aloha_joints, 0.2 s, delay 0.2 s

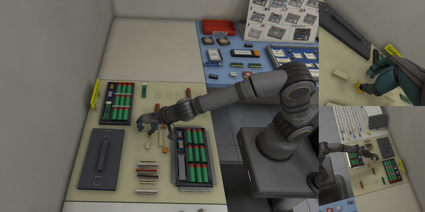R joints -15 20 -14 104 -40 17 57, 589 -14 825, 15 -5 -99, 93 -32 16, 21, tips 12 23 104, 20 57 105, 6 57 105. Torso joints 382. Base. Camera 566 480 1558, -3 -64 -76, -100 0 4
[-0.256, 0.357, -0.248, 1.808, -0.706, 0.295, 0.993, 0.27, 0.012, 0.023, 0.104, 0.020, 0.057, 0.105, 0.006, 0.057, 0.105, 0.382, 0.000, 0.000, 0.000]

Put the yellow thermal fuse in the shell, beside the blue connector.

[-0.248, 0.353, -0.220, 1.784, -0.675, 0.339, 0.966, 0.29, 0.013, 0.021, 0.105, 0.020, 0.057, 0.105, 0.006, 0.057, 0.105, 0.381, 0.000, 0.000, 0.001]
